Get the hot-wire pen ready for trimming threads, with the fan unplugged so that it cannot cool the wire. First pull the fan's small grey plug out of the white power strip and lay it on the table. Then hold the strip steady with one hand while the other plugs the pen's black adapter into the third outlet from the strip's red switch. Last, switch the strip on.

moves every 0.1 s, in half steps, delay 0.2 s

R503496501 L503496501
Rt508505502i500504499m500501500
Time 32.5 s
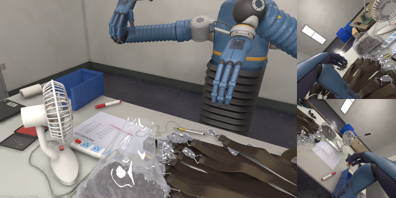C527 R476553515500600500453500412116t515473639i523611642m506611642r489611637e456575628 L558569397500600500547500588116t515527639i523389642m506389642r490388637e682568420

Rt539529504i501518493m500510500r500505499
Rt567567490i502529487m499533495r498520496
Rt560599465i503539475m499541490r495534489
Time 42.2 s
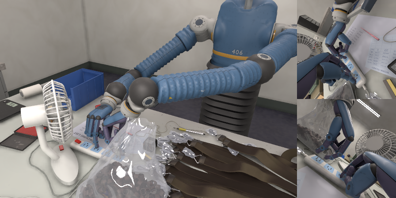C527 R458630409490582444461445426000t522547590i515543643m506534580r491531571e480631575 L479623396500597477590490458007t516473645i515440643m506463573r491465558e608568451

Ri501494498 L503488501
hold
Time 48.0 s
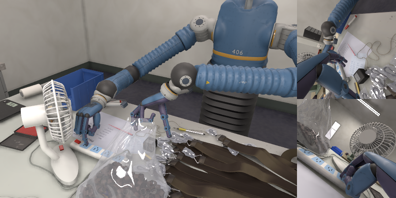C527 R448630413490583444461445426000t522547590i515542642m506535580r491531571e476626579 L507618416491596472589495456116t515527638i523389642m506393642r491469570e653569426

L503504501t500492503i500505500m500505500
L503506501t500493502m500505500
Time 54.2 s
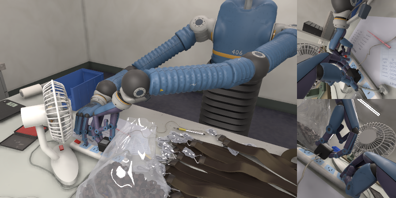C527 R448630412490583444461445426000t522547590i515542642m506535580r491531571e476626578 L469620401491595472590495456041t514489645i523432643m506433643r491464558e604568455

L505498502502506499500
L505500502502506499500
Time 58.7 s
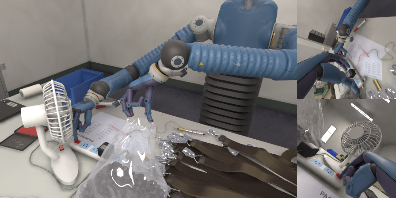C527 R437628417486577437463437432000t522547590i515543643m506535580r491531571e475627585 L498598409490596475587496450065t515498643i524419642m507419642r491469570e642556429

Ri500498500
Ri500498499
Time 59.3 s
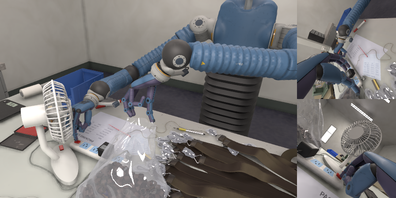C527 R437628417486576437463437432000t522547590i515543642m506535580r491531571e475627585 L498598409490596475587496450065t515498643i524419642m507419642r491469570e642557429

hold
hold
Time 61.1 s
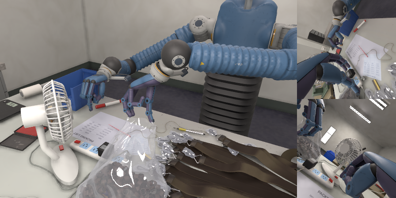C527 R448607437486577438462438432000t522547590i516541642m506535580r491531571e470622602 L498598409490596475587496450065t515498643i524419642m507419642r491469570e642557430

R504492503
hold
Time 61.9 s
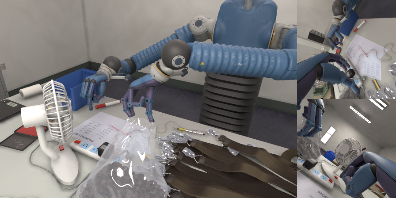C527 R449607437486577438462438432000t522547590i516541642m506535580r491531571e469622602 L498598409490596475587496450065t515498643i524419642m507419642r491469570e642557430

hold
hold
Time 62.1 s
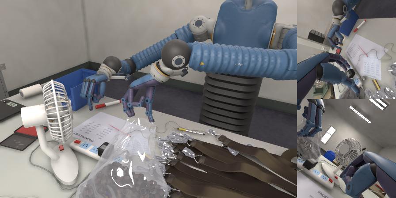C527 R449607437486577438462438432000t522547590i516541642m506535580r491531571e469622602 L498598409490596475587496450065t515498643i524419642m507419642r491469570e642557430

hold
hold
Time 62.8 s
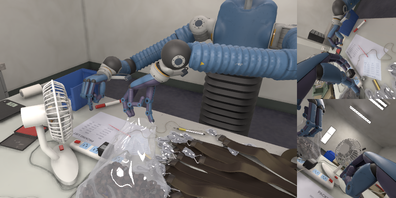C527 R449607437486577438462438432000t522547590i516541642m506535580r491531571e469622602 L498598409490596475587496450065t515498643i524419642m507419642r491469570e642557430

done
